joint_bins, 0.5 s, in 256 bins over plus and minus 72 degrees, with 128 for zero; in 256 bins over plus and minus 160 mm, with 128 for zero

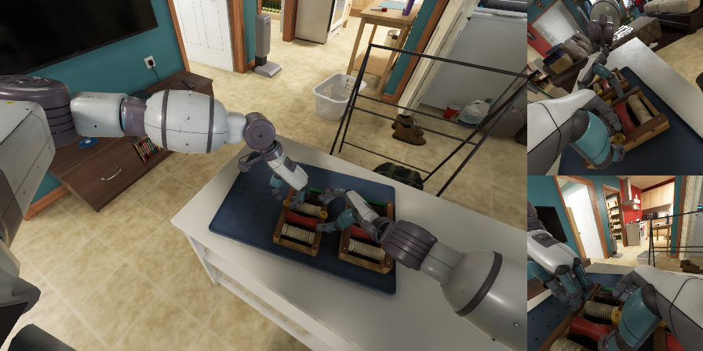R joints 63 53 -78 118 19 -29 95, 587 -14 858, -1 68 -74, 99 11 8, 81, tips 24 8 154, 33 110 155, 10 110 154. L joints 94 51 -97 109 95 -47 -38, 585 110 875, 0 6 -100, -4 100 6, 26, tips 22 -35 153, 34 -82 154, 9 -81 154. Torso joints 506. Camera 169 28 1473, 61 23 -76, 36 -93 0

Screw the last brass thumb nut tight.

129 128 128 129 128 128 128 176 128 128 128 128 128 128 128 128 128 126 133 127 144 65 130 229 56 128 128 128 128 128 128 128 128 128 127
